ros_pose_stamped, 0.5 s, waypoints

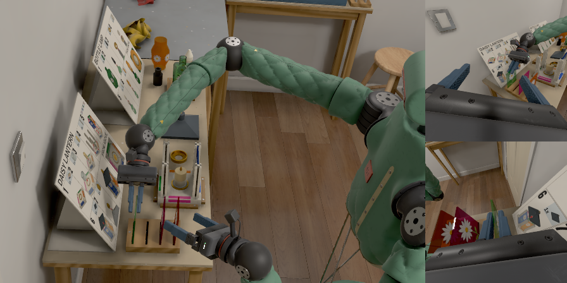R 844 40 886, 4 83 -56, 100 -3 3, 11. L 716 231 1038, 74 -67 -11, -64 -63 -43, 110. Camera 800 1238 2115, -10 -77 -63, -99 6 9
right_pose: {position: {x: 0.8436, y: 0.0397, z: 0.8859}, orientation: {x: -0.629, y: -0.620, z: -0.345, w: 0.318}}
right_gripper: {position: 0.0113}
left_pose: {position: {x: 0.7162, y: 0.2313, z: 1.0377}, orientation: {x: 0.618, y: -0.417, z: 0.660, w: 0.095}}
left_gripper: {position: 0.1100}

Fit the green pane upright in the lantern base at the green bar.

right_pose: {position: {x: 0.8435, y: 0.0388, z: 0.9031}, orientation: {x: -0.629, y: -0.620, z: -0.345, w: 0.317}}
right_gripper: {position: 0.0000}
left_pose: {position: {x: 0.7164, y: 0.2315, z: 1.0375}, orientation: {x: 0.618, y: -0.417, z: 0.660, w: 0.094}}
